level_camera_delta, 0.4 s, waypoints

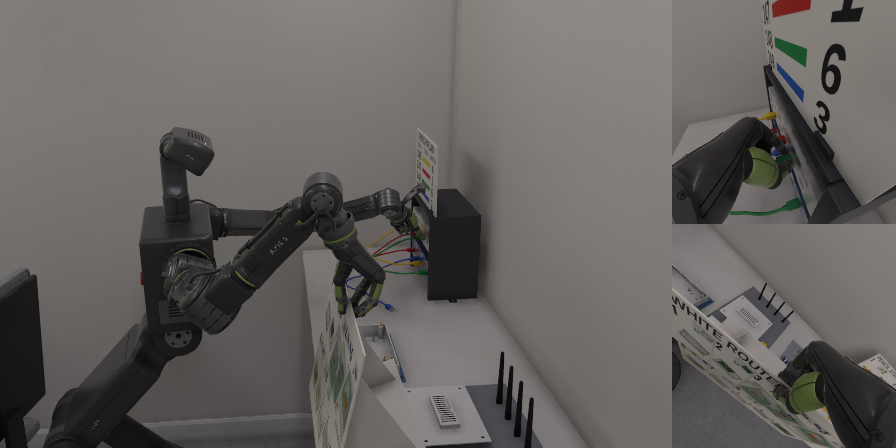R 16 531 1116, -27 96 -5, 94 27 20, 0, tips 15 36 124, 21 49 125, 4 48 124, -12 46 120, -28 48 109. L 253 721 2029, 55 83 10, 9 6 -99, 0, tips 16 -42 122, 15 -64 126, 7 -45 62, -10 -43 56, -22 -42 51. Base. Camera 905, -1 32 95, 100 2 0

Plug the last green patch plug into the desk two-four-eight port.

R499499500t499527488i498482492m501496498r501496498l500500500 L494500502500500500508t499510500i500495500m500501503r500502502l501501500 B500500500
